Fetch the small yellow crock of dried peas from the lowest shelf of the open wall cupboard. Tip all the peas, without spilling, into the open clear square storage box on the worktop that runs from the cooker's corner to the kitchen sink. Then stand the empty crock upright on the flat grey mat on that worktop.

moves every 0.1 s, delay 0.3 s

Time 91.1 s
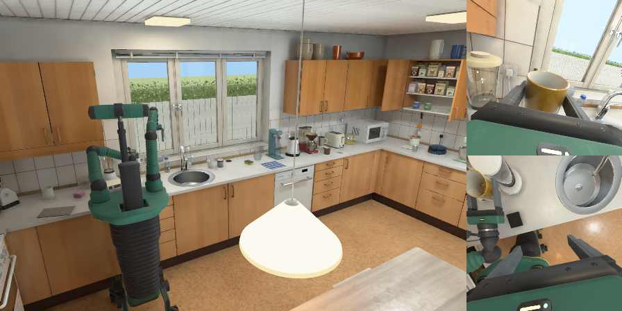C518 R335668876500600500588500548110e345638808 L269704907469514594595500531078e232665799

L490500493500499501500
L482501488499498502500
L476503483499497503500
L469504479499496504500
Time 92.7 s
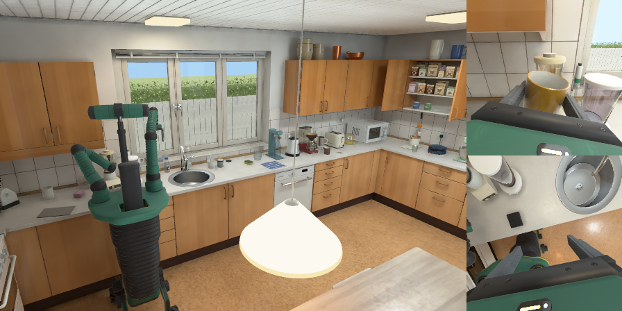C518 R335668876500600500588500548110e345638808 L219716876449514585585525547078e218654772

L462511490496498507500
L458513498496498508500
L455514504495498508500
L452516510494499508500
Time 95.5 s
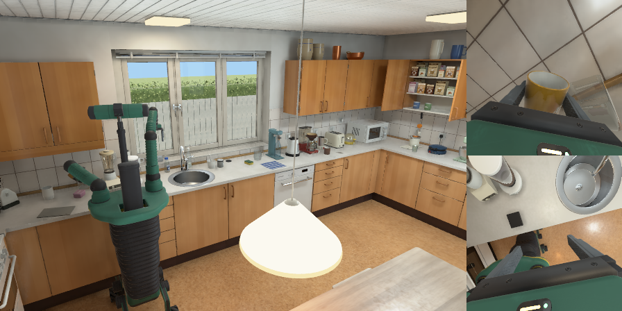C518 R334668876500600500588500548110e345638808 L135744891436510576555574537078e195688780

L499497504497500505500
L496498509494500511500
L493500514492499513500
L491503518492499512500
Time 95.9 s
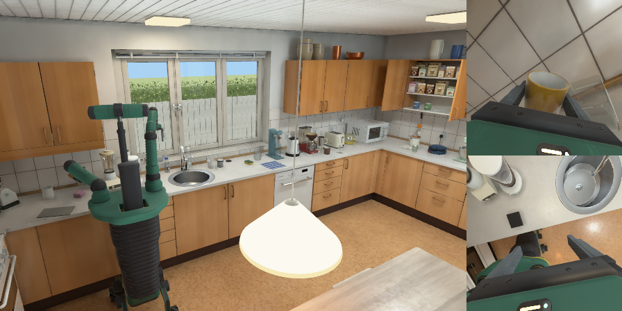C518 R334668876500600500588500548110e345638808 L136744891436510576555574537078e195688780

L491504521492500512500
L491504520492500512500
L494502516492500512500
L498500512492500513500
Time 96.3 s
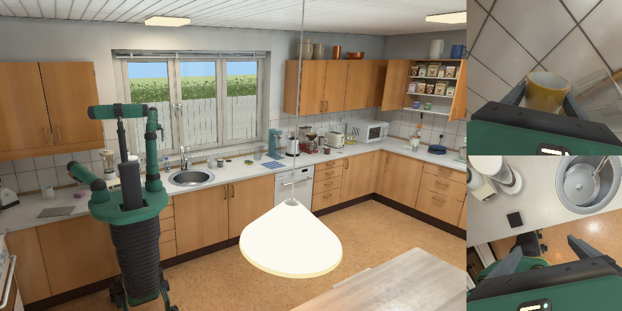C518 R334668876500600500588500548110e345638808 L132745897434507575542586529078e198692787

L502499507491500514500
L504498502490500515500
L505497501489500515500
L506497502490499515500
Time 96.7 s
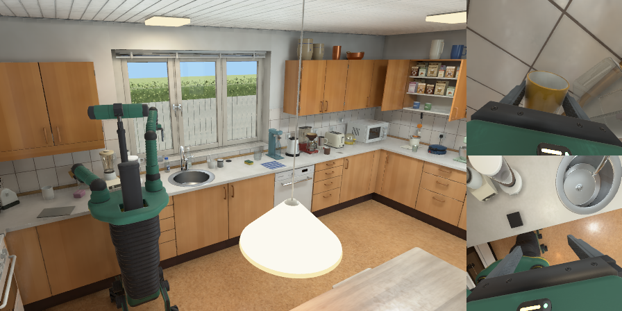C518 R334668876500600500588500548110e345638808 L129747905433504574525595518078e201700795

L507496503490499516500
L507496503490500516500
L506495502490500515500
L507495502491500513500
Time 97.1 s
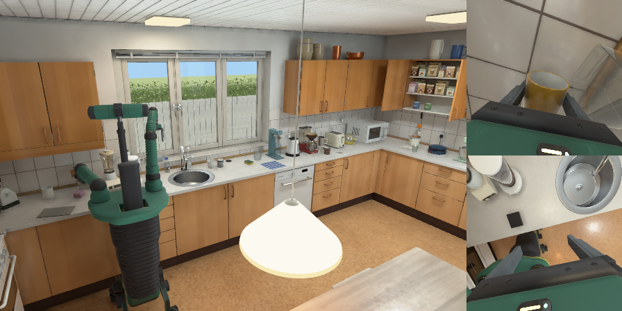C518 R334668876500600500588500548110e345638808 L130748906433500574504600503078e205701799

L507495502491500513500
L507496503491500514500
L506497503491500514500
L507498503491500513500
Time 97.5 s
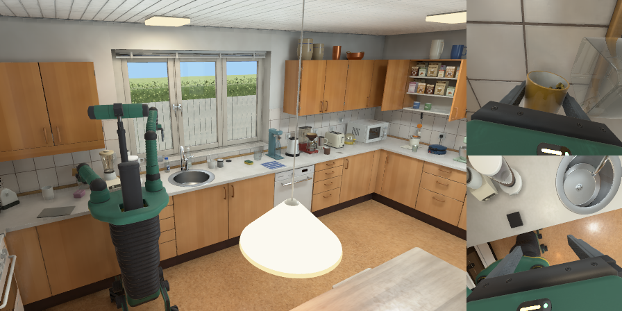C518 R334668876500600500588500548110e345638808 L133747908433497574482598488078e208701802

L507498503491499513500
L508499503492500513500
L507499503492500513500
L507498503492500512500
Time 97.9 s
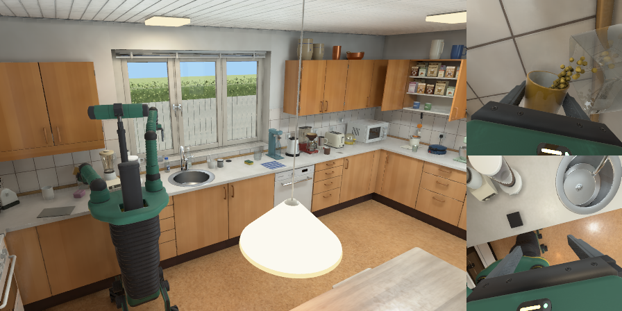C518 R334668876500600500588500548110e345638808 L135747910434494575463589475078e210702804

L505497502494500510500
L505497501495500508500
L503498500496500505500
L502498499498500503500
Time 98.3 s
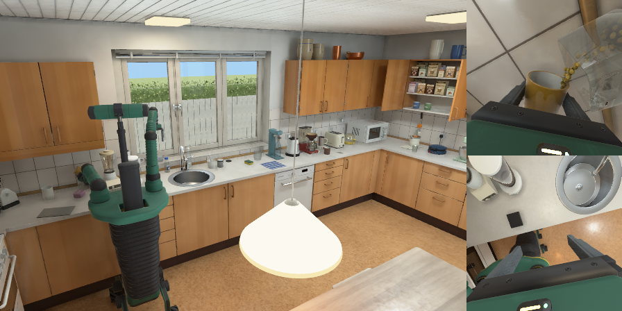C518 R334668876500600500588500548110e345638808 L138747912435491576447577464078e213704807

hold
L501497499501500500500
L499497498503500495500
L496497495507500490500
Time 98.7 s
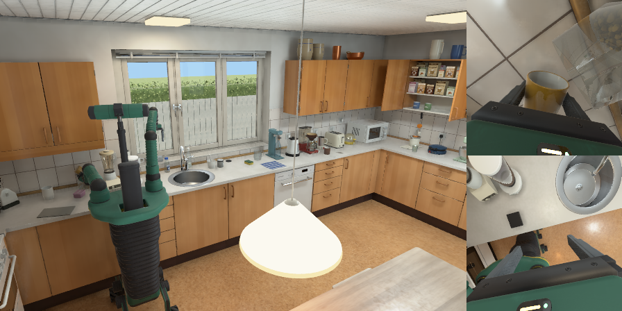C518 R335668876500600500588500548110e345638808 L139747912436490577441570460078e214704808

L493495493511500484500
L490492492514500479500
L489493491516500476500
L489497491517500474500
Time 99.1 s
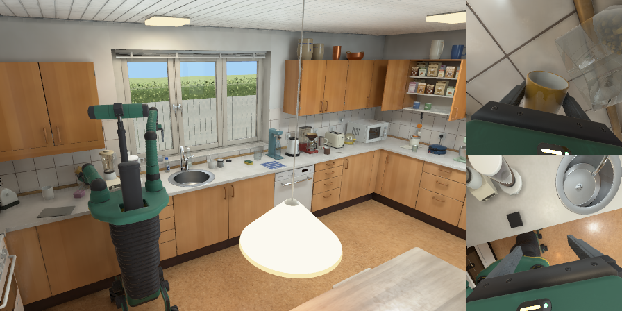C518 R335668876500600500588500548110e345638808 L139747912436491576444574462078e213703807

L490500491518500474500
L490501492518501474500
L491500493518501475500
L493498493517500475500
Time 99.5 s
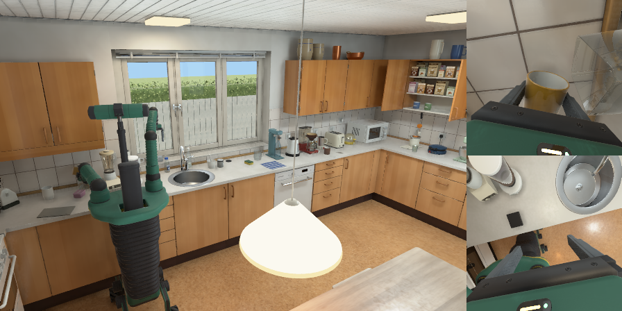C518 R335668876500600500588500548110e345638808 L134746909433496574477596484078e209700803

L495498494515500477500
L496497495513500481500
L498498497510500486500
L499498498507500490500
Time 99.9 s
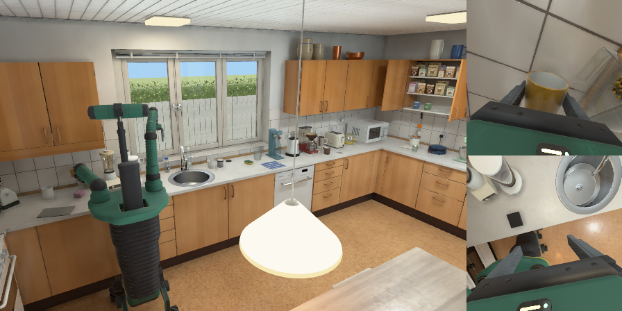C518 R334668876500600500588500548110e345638808 L130747906433501574510599507078e203700797

L500498498504500495500
hold
hold
L501497499500500500500
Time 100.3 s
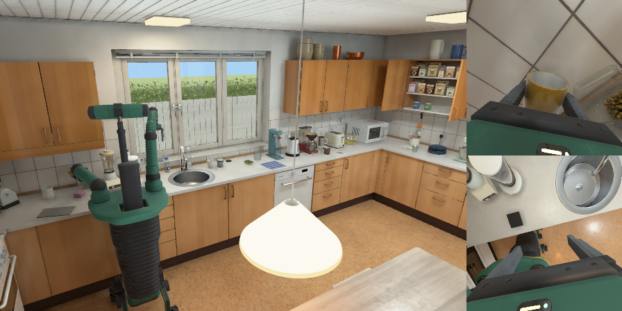C518 R334668876500600500588500548110e345638808 L128747905434506574536590524078e200700793

hold
L501497498
L502496493502500498500e500495498
L503495485504499494500
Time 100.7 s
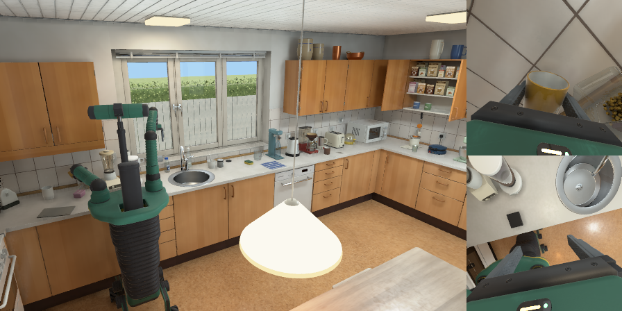C518 R334668876500600500588500548110e345638808 L128747905434506575538588527078e200700793

L503494473507498490500
L504492462510498487500
L505491453513498484500
L506491447515497481500
